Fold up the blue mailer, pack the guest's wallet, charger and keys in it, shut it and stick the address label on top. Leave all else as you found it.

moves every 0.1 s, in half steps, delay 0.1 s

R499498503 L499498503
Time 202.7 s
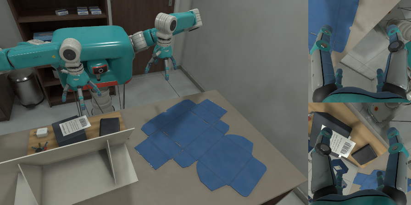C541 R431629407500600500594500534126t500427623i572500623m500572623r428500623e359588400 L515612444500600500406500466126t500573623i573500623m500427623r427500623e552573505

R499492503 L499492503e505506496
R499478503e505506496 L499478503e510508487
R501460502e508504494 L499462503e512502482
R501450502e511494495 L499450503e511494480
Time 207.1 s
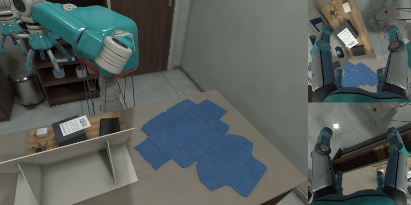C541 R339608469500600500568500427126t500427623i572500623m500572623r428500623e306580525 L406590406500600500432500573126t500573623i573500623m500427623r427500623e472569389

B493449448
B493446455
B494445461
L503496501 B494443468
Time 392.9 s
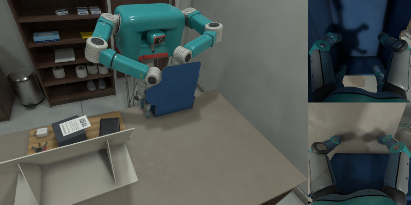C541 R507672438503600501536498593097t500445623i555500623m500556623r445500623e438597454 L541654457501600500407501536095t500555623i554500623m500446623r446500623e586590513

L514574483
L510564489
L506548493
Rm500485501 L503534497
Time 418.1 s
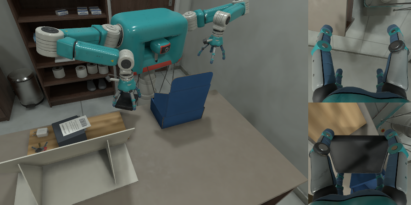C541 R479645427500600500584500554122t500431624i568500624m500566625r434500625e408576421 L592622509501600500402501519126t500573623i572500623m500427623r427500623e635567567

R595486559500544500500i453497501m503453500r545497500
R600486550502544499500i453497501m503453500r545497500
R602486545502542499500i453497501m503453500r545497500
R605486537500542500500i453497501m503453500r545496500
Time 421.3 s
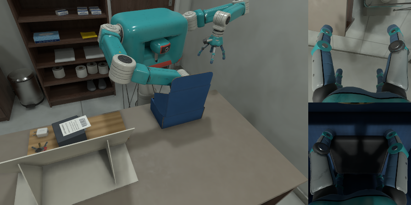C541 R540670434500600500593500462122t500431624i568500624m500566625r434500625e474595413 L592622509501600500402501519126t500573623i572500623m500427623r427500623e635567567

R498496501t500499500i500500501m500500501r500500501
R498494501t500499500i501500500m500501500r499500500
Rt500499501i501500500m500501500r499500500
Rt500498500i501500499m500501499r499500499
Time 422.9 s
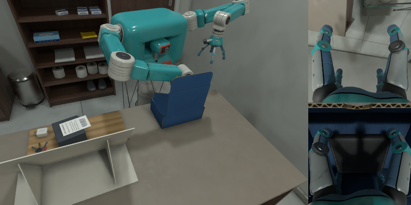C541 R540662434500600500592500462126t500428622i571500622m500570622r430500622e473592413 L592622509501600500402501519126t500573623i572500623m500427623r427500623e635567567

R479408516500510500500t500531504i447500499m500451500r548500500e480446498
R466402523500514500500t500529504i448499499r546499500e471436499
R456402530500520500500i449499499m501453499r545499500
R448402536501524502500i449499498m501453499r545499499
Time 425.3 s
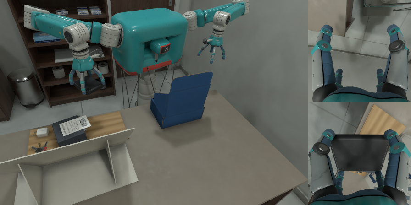C541 R431621418501600500505500400121t500431624i567500624m500566624r435500624e376569464 L592622509501600500402501519126t500573623i572500623m500427623r427500623e635567567

R408540439498528501500t501530503i447494497m504455500r543494500
R410540439498528501500t501530503i447494497m504455500r543494500e499502503
R410540439498528501500t501530503i447494497m504456500r543494500e500504491
R410542439500528500500t501531503i447494497m504456500r542494500e505502481
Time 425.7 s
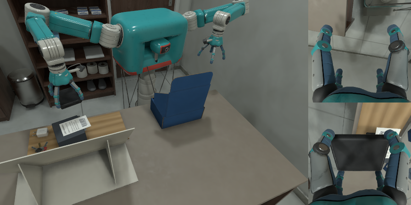C541 R411630405500600500484500401121t500431624i567500624m500566624r435500624e375568468 L592622509501600500402501519126t500573623i572500623m500427623r427500623e635567567

R411544440500528500500t501531503i447494497m504456500r542493500e508500473
R417546444498526501500t501531503i447494497m505456500r542493500e510504467
R432542453498522501500t501531503i447494497m505456500r542493500
R446540465498518501500t501531503i446493497m505457500r542493500
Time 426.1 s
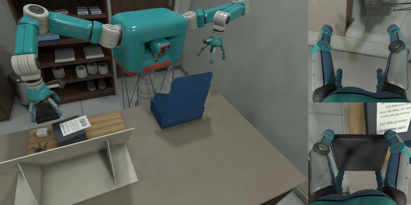C541 R392640393500600500465500407121t500432624i567500624m500566624r435500624e376569463 L592622509501600500402501519126t500573623i572500623m500427623r427500623e635567567

R464532476498512501500t501531503i446493497m505457500r542493500
R481524486t501531503i446493496m505457500r542493500
R493512494500502500500t501532503i446493496m505457500r541493500
Rt501532503i446493496m505457500r541493500
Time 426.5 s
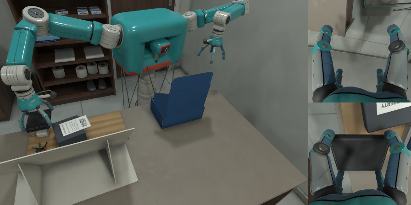C541 R386647388500600500458500409121t500432624i567500624m500566624r434500624e378570457 L592622509501600500402501519126t500573623i572500623m500427623r427500623e635567567

Rt501532503i446493496m505457500r541492500
Rt501532503i446493496m505458500r541492500
Rt501532502i446493496m505458500r541492500
R504496505500498500500t501532502i445493496m505458500r541492500
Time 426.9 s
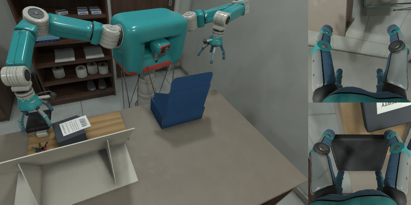C541 R386647388500600500458500409121t500432624i567500624m500566624r434500624e378570457 L592622509501600500402501519126t500573623i572500623m500427623r427500623e635567567

R513490510500496500500t501532503i445492496m505458501r541492501
R528480520500492500500t501532503i445492496m505458501r541492501
R544470531500486500500t501532502i445492495m506458500r541492500
R559462542500480500500t501532502i445492495m506458500r541492500
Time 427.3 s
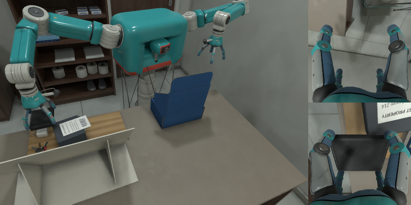C541 R390645391500600500462500408121t500432624i567500624m500567624r434500624e377569459 L592622509501600500402501519126t500573623i572500623m500427623r427500623e635567567

R574454551500474500500t501532502i445492495m506459500r541492500
R584450558500472500500t501532502i445492495m506459500r541491500e488502533
R587448560500472500500t501532502i445492495m506459500r541491500
R589446560500470500500t501532502i445492495m506459500r541491500
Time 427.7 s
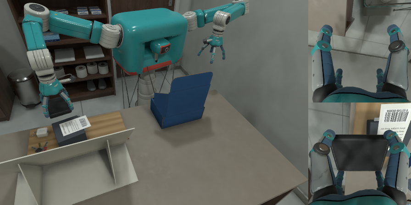C541 R406635402500600500480500402120t500433624i567500624m500567624r434500624e375569466 L592622509501600500402501519126t500573623i572500623m500427623r427500623e635567567

R587448560502470499500t501533502i445492495m506459500r541491500
R588448562502472499500t501533502i445492495m506459500r540491500
R587448560502472499500t501533502i445492495m506459501r540491500e503506481
R590450557502470499500t501533502i445492495m506459501r540491500
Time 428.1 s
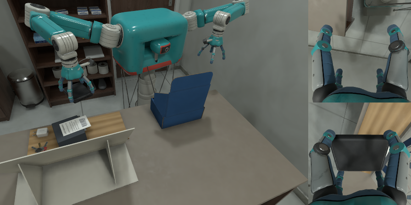C541 R425624415500600500501500400120t500433624i567500624m500567624r434500624e375568468 L592622509501600500402501519126t500573623i572500623m500427623r427500623e635567567

R593458554500470500500t501533502i444492495m506459501r540491501
R596466550500472500500t501533502i444491495m506460501r540491501
R603474547502472499500t501533502i444491495m506460501r540491501
R607484541502472499500t501533502i444491495m506460501r540491501
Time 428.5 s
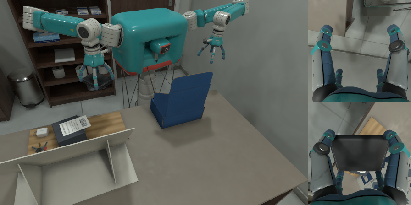C541 R446616426499600499523499403120t500433624i566500624m500567624r434500624e378568458 L592622509501600500402501519126t500573623i572500623m500427623r427500623e635567567

R609492536501470497500t501533502i444491495m506460501r540491501
R613496534501470497500t501533502i444491495m506460501r540490501
R614498536500470500500t501533502i444491495m506460501r540490501e607482399
R613498534500470500500t501534502i444491495m506460501r540490501
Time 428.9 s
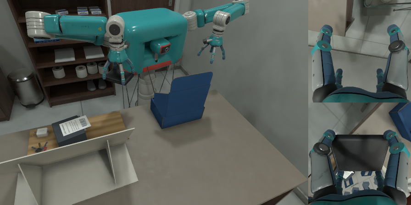C541 R470615434500600500544500410120t500433624i566500624m500567624r434500624e394566435 L592622509501600500402501519126t500573623i572500623m500427623r427500623e635567567

R613496534500472500500t501534502i444491495m506460501r540490501
R614496536501472497500t501534502i444491495m506460501r540490501
R613496534501470497500t501534502i444491495m506461501r540490501
R611500530499470498500t501534502i444491495m506461501r539490501
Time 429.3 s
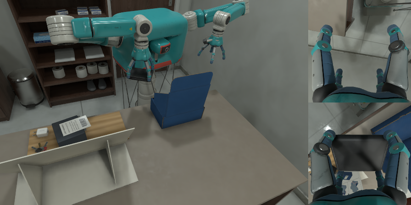C541 R494615442500600500562500421120t500433624i566500624m500567624r434500624e422562419 L592622509501600500402501519126t500573623i572500623m500427623r427500623e635567567

R609506525500470500500t501534502i444491495m506461501r539490501e625498483
R602518515500472500500t501534502i444491494m507461501r539490501
R594532501499472498500t501534502i444491495m507461502r539490501
R584548483499470498500t501534502i444490495m507461502r539490501
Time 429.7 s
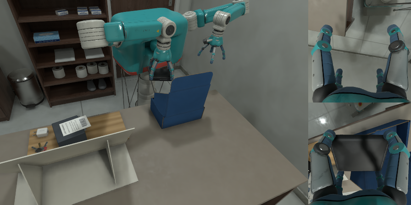C541 R517618446499600500578500437120t500433624i566500624m500567624r434500624e450563414 L592622509501600500402501519126t500573623i572500623m500427623r427500623e635567567

R577562467501470497500t501534502i444490495m507461502r539490501
R568572462502474499500t501534502i444490494m507461501r539489501
R558576462500476500500t501534502i444490494m507461501r539489501
R545572468499480498500t501534502i444490494m507461501r539489501
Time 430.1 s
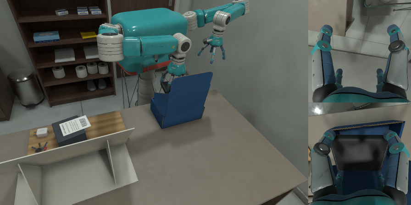C541 R534633439499600501589501454120t500433624i566500624m500567624r434500624e465573413 L592622509501600500402501519126t500573623i572500623m500427623r427500623e635567567

R532562478499486498500t501534502i444490495m507461502r539489501
R520546485499492498500t501534502i444490495m507461502r539489501e516522502
R508530494499496498500t501535502i444490495m507461502r539489501e509514500
R502516499t501535502i444490495m507462502r539489501e502510499
